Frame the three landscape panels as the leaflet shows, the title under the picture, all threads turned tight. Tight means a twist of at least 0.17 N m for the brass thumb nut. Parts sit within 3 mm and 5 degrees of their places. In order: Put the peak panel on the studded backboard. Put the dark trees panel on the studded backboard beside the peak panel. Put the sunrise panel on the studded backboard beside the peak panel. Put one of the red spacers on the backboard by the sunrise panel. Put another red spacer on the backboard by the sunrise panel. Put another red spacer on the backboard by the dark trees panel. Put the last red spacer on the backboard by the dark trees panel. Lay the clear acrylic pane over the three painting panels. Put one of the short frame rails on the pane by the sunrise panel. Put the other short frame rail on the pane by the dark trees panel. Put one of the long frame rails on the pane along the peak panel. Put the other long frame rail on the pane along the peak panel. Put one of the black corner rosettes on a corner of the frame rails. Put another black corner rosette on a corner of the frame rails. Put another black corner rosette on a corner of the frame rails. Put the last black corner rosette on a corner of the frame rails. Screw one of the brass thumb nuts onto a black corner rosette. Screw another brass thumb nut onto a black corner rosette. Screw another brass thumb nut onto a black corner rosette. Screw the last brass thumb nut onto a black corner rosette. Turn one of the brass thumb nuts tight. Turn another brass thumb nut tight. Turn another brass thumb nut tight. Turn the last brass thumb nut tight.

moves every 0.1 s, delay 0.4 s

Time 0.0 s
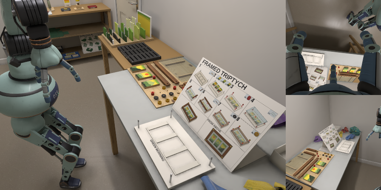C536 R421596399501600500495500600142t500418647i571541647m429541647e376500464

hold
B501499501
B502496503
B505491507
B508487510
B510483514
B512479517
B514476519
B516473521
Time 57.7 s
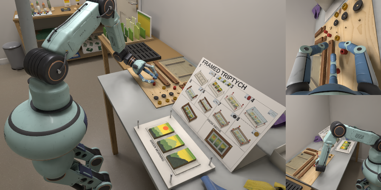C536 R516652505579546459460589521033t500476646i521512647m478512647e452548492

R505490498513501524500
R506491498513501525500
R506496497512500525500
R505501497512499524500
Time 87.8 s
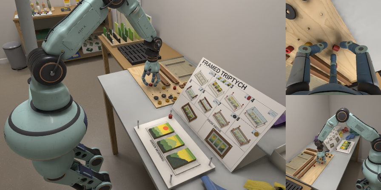C536 R512660501500600500431499572038t500473647i524514647m477513647e468532464

hold
Ri498498501m502499501
hold
Ri498498501
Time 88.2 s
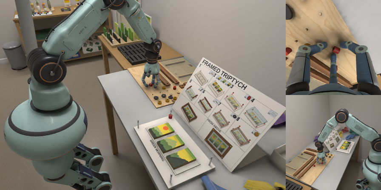C536 R512662501500600500431500572038t500473647i524514647m477513647e469534465

Ri497499501m502498501
Ri497499501m503498501
hold
Ri497498500m503498500
Ri497498500m504498500
Ri497498500m504498499
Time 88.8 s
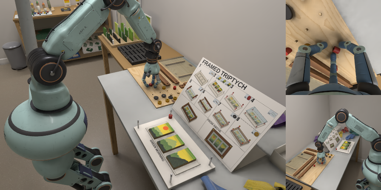C536 R512662501500600500431500572035t500473647i521512648m479512648e469534465

Ri496498500m504498499
Ri496498499m505498499
Ri496497499m504498499
R500500500499500500500i495497498m505498499
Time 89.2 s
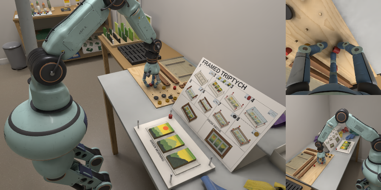C536 R512662501500600500431500572029t500473647i518511648m483510649e469534465

R500495501496499497500m506497498
R499491502493498493500m506498497
R498491502490498490500m507499497
R498493502488497488500m508500497
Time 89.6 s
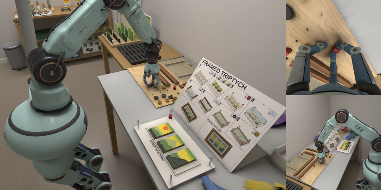C536 R512662501500600500431500572024t500473647i516508648m486508648e469534465

R498494503487497486500m508501497
R498496503487497486500
R498497503487497486500
R498498503487497485500
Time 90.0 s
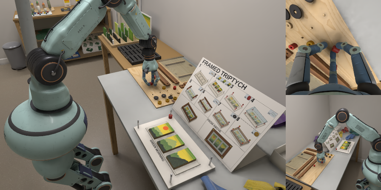C536 R512659501512599488430517569023t500473647i516507648m487506647e465532467

R498499502487497485500
R498499502487497486500
R497501503488497486500
R497501503488497485500
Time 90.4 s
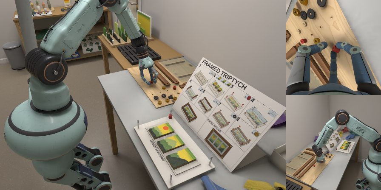C536 R512657502533590471433544560023t500473647i517507648m488507647e460533475

R498502502488497485500
R498503501488496484500
R497505501489496484500
R497506502490497485500
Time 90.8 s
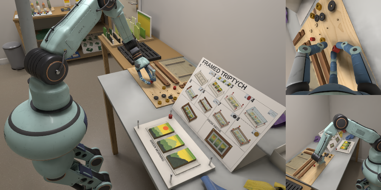C536 R511656502552574457443567547023t500473647i517507648m489507647e455539483

R498508501492498489500
R498509500494499493500
R500507500497499496500
R500503500
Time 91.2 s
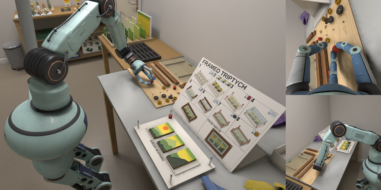C536 R511657503569551449459586531023t500473647i517507648m489507647e452549492

hold
hold
hold
Ri503501500m497501500
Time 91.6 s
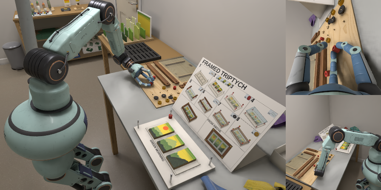C536 R510660503575541447467591524023t500473647i517507648m489507647e451558497

hold
Ri502502500m497502500
Ri503502500m498502500
Ri502503500m497502500
hold
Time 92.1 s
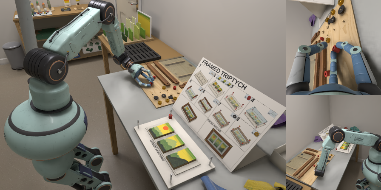C536 R510660503575541447467591524025t500473647i519508649m487508647e451558497

Ri502503500m497501500
Rm497501499
Ri501502499
Rm497501500
Rm497501500
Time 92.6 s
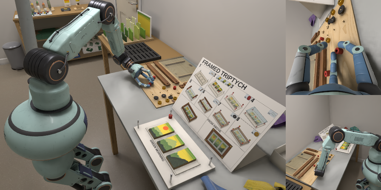C536 R510660503575541447467591524031t500473647i522511649m483510647e451558497

Ri499500499
R500499500
R500490500
R500480500501500501500
R501478499506500508500
R503483498511500516500
R504488497513501520500
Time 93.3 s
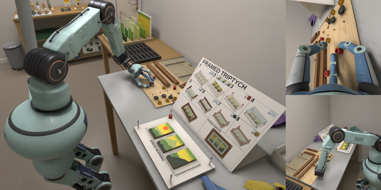C536 R510659503575541447467591524035t500473647i521513647m479512646e451558497

R504491497514501521500
R504493497515500521500
R504495497515500521500
R504497497514500521500
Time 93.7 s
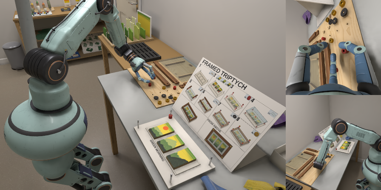C536 R511652502567558453453582533035t500473647i521513647m479512646e451545490

R505497497515500522500
R505498497515500522500
R505500497515500521500
R504501498514500520500
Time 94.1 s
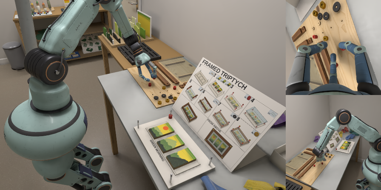C536 R512650502544584469431554549035t500473647i521513647m479512646e454531477

R504501498513500519500
R502501499509500513500
hold
R499500500501500502500
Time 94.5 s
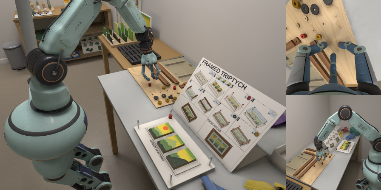C536 R513650501515598489420519557035t500473647i521513647m479512646e460526466

hold
hold
R493505503t500501500i499499500
R487511505t500504499i494497498m505498499
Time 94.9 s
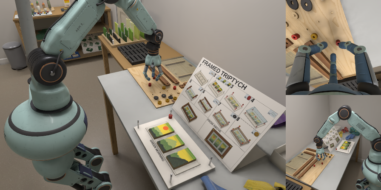C536 R513650501501600500418500558035t500473647i521513647m479512646e465528462

R490513504t500501500i499499500m500501500
R496513502t500503499i496498498m504498499
R499509501t500500501i503501501m498501501
R499504500
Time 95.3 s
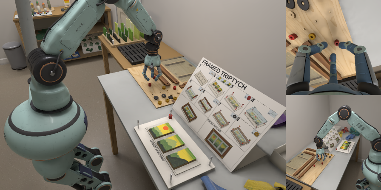C536 R511651502500600500418500558034t500474647i521512647m479512646e465528462

hold
R500500500i501501500
hold
hold
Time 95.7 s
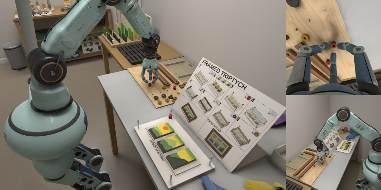C536 R510656503500600500418500558029t500476647i519511646m481511646e465530464

R500504500
R500509500
R500511500
R500512500
R500509500501500499500
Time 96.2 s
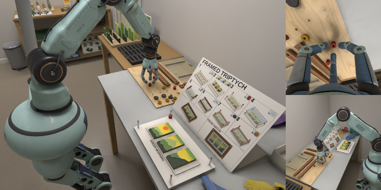C536 R509656503500600500418500558032t500476647i521512646m479512647e465530464

R500505500
R500502499500500500500
hold
hold
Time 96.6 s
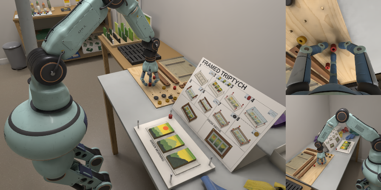C536 R509661503500600500418500558032t500476647i521512646m479512647e467533465

hold
Rt500506499i496498500m505497500
hold
Rt500506500i496498500m505497500
Rt500505500i496497500m505497500
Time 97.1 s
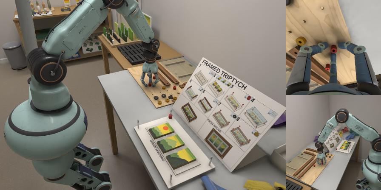C536 R510662503500600501418500558032t500476647i521512646m479512647e467533466

Rt500505500i496497500m505497500
Rt500505500i496497500m505497500
Rt500505500i496498500m505497499
Rt500502498i496498498m504497497
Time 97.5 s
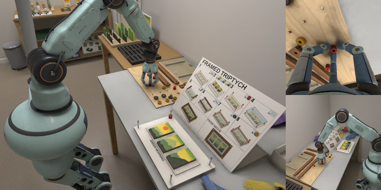C536 R510662503500600501418500558021t500482647i517510647m484509647e467533466

Rt500505497i492496496m508495495
Rt500508495i488493493m512493493
R500497501i489494494m511494494
R500493501
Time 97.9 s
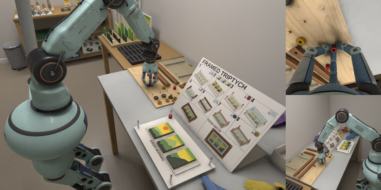C536 R510662503500600501418500558014t500486647i514508647m488508648e467533466

R500491500
R500492499
R500494500
hold
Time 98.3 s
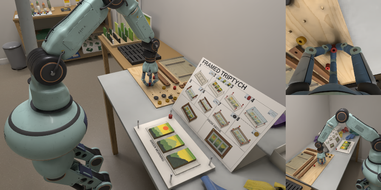C536 R510661503500600501418500558012t500487646i514508646m488507646e467533466

hold
R500500500
hold
hold
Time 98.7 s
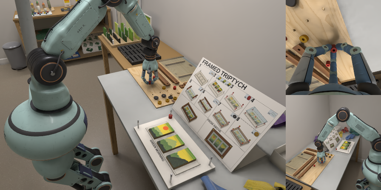C536 R510658503500600501418500558012t500487646i514508646m488507646e466531465

R499489493500502500500
R498479485500504500500
R495476472500507500500
R493479460500510500500
R492483454500511500500
R492487453499511501500
R492490452499511501500
